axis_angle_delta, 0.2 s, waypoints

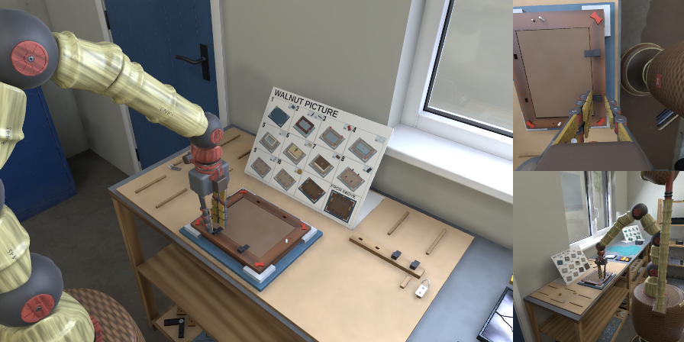R 477 -15 867, -1 0 -100, -100 2 1, 26. Camera -37 -628 1597, 61 54 -58, 66 -75 -2

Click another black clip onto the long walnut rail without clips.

position: 2.3 -3.8 1.1
